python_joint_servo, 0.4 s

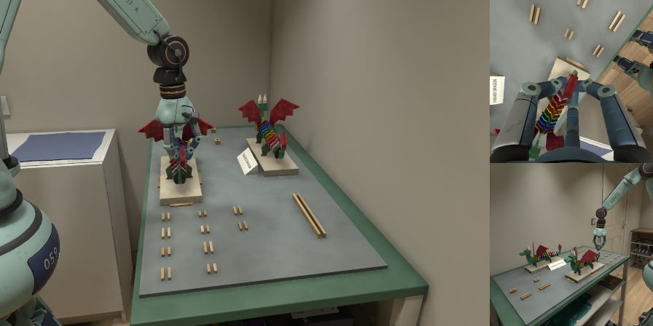R joints -26 14 121 -6 38 -150, 372 177 153, 6 0 -100, -100 -1 -6, 8, tips 0 -16 147, 7 7 144, -7 7 144. Torso joints 310. Base. Camera 425 -735 514, 11 91 -39, 99 -11 1
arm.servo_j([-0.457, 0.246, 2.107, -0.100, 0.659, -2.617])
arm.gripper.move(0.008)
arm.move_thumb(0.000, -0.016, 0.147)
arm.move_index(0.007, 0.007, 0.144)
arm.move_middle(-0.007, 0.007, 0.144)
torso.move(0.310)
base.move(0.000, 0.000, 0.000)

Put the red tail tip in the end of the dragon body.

arm.servo_j([-0.474, 0.227, 2.136, -0.102, 0.656, -2.665])
arm.gripper.move(0.000)
arm.move_thumb(0.000, -0.004, 0.141)
arm.move_index(-0.001, -0.001, 0.139)
arm.move_middle(0.000, -0.002, 0.138)
